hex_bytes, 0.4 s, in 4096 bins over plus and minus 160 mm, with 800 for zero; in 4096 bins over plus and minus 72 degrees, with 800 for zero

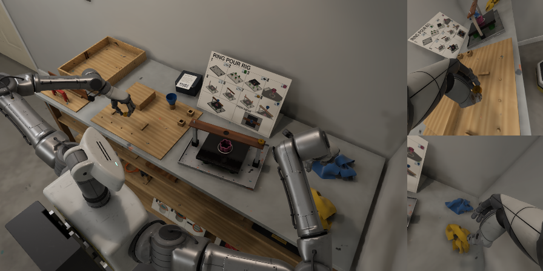R 366 831 568, 1 100 0, 82 0 57, 41, tips 14 22 134, 25 80 135, 6 80 135, -11 43 72. L -391 1057 1024, -1 100 -1, -100 -1 -2, 18, tips 16 -36 133, 25 -70 135, 7 -70 135, -11 -47 60. Base. Camera 2002, 0 77 64, 100 0 0

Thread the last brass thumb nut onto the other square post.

C3B8139797FF7FB6EE9A280080080080080080080080080080080080074B5306EA80380061FF86800800800800800800800800800800800800800800800
